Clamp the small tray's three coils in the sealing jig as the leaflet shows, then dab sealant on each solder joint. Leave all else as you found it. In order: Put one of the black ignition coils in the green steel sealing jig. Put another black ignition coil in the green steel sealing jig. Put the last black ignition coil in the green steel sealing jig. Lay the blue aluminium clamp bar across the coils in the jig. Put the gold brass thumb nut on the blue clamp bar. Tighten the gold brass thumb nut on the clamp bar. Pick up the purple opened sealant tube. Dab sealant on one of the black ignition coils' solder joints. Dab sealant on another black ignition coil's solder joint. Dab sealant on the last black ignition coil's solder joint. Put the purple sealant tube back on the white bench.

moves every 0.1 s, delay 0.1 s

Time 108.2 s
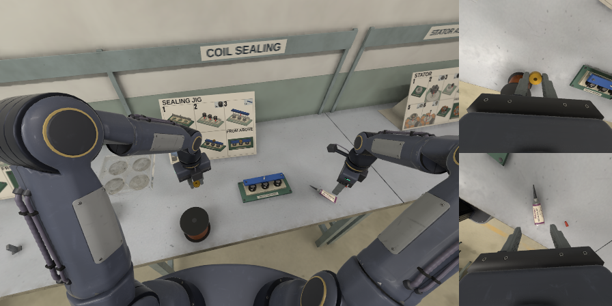C549 R602659348500600500560500580060e593550289 L471652347500600500588500547026e443541295 E500549

L554503516
L553504516
L552505516
L550505515
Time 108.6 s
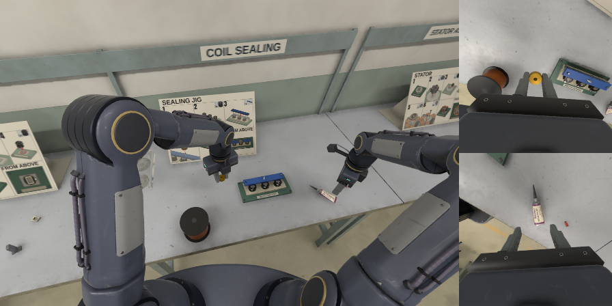C549 R602659348500600500560500580060e593550288 L494653354500600500588500547026e457546303 E500549

L549506514
L548506512
L545507512
L543508512
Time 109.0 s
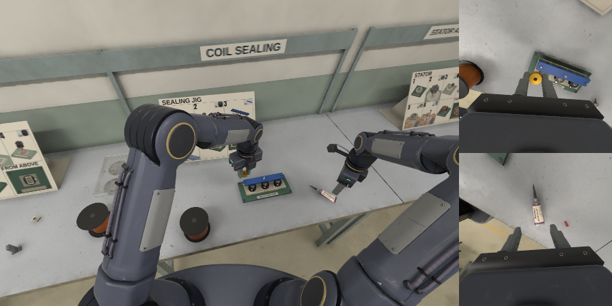C549 R602659348500600500560500580060e592550288 L515656360500600500588500547026e472555309 E500549

L537513510
L530518508
L521518505
L513515503
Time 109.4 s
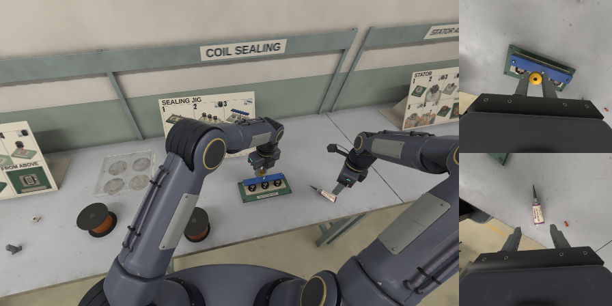C549 R602659348500600500560500580060e592550288 L531662365500600500588500547026e484567313 E500549

L506508501
hold
hold
hold
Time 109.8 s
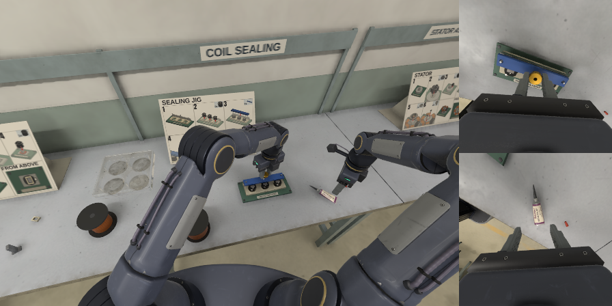C549 R601659348499600500560500580060e592550288 L535666366501600500588499547026e487572314 E500549

hold
hold
L498499499
hold
L498499499
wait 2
